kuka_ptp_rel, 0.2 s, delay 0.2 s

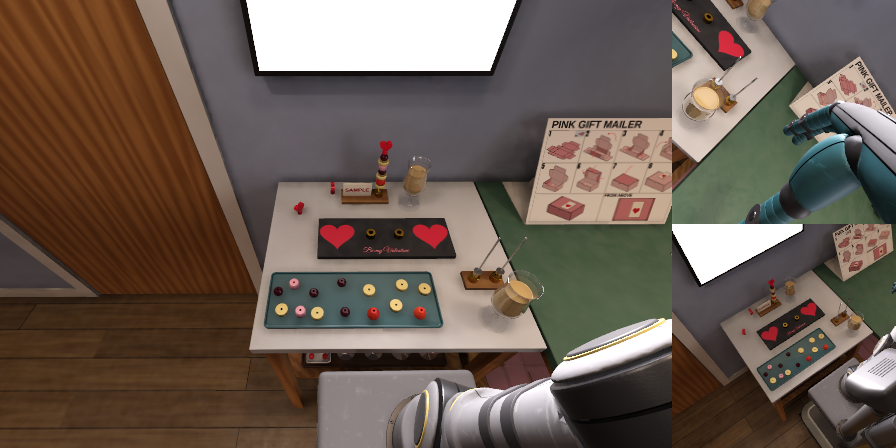R joints 19 -8 -52 89 16 83 -72, 199 -315 369, -21 -8 -98, 98 -2 -20, 81, tips 13 -10 103, 18 89 104, 3 90 105. Torso joints 548. Base. Head -1 50. Camera 16 158 696, 65 -1 -76, -1 -100 0

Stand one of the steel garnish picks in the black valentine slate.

PTP_REL {A1 13.53, A2 9.83, A3 13.61, A4 -2.43, A5 5.27, A6 2.05, A7 0.80}
